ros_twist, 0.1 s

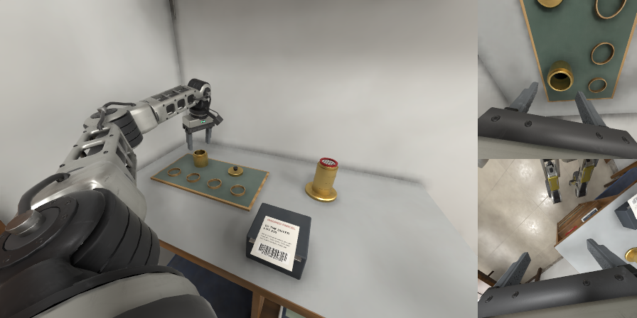R 306 -152 303, 0 0 -100, 0 100 0, 110. L 367 666 103, -2 20 -98, -99 -12 0, 73. Base. Head 52 29. Camera 96 71 388, 54 68 -49, 78 -62 0

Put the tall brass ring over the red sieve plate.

right_twist: {linear: {x: 0.000, y: 0.000, z: 0.000}, angular: {x: 0.00, y: 0.00, z: 0.00}}
right_gripper: {position: 0.110}
left_twist: {linear: {x: -0.028, y: -0.016, z: -0.081}, angular: {x: 0.00, y: 0.00, z: 0.00}}
left_gripper: {position: 0.073}
cmd_vel: {linear: {x: 0.000, y: 0.000}, angular: {z: 0.00}}
head: {pan: 0.00, tilt: 0.00}
